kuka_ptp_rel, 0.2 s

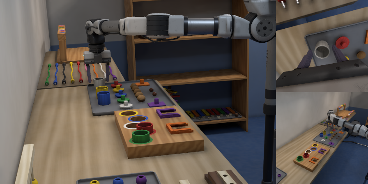R joints 4 94 97 56 83 86 30, 809 -350 45, 1 1 -100, -100 0 -1, 66. Torso joints 670. Base. Camera 920 1574 481, -14 -96 -25, -99 15 -5

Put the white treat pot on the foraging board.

GRIP(36.9)
